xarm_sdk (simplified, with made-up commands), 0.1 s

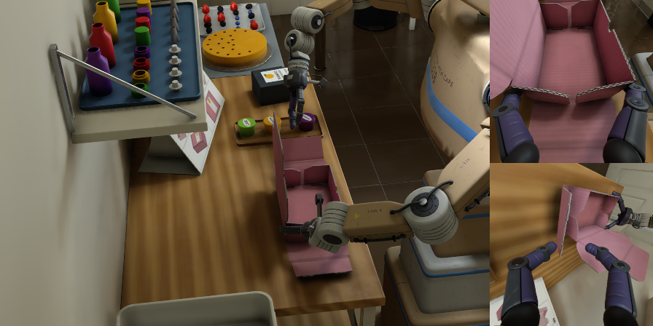R 431 -227 143, 16 72 -68, -15 70 70, 45, tips 0 -32 146, 0 30 147. L 433 109 40, -1 -81 -59, -100 2 0, 126, tips 0 85 139, 0 -82 140. Base. Camera 660 1454 1237, -4 -81 -59, -99 9 -6
right.set_servo_cartesian([431.1, -227.1, 142.6, 134.0, 12.8, 179.4])
right.set_gripper_position(306)
right.move_thumb(0.0, -31.6, 145.9)
right.move_index(0.0, 30.4, 146.7)
left.set_servo_cartesian([433.4, 108.8, 40.4, -179.9, -54.0, -91.0])
left.set_gripper_position(850)
left.move_thumb(0.0, 85.3, 138.6)
left.move_index(0.0, -82.3, 140.2)
base.move(0.0, 0.0, 0.0)

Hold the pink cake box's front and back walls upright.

right.set_servo_cartesian([432.7, -244.8, 103.8, 131.0, 13.6, 179.3])
right.set_gripper_position(308)
right.move_thumb(0.0, -32.0, 145.8)
right.move_index(0.0, 30.7, 146.8)
left.set_servo_cartesian([433.4, 107.7, 39.3, -180.0, -54.1, -91.0])
left.move_thumb(0.0, 81.2, 140.8)
left.move_index(0.0, -75.5, 143.5)
